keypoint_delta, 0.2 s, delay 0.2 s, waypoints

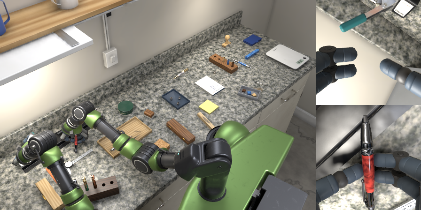R -399 1201 989, -2 99 12, 98 0 19, 9, tips 0 -13 129, 12 13 130, -12 12 130. L -550 1030 821, -47 55 69, -54 43 -72, 26, tips 0 22 129, 12 -21 130, -12 -21 131. Base. Camera 1206, 0 70 72, 100 1 0

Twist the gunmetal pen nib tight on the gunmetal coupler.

R501500500507500502489500498t500508495i500494497m500493497 L500500501502498503497502496t500500500i500500500m500500500 B500500500
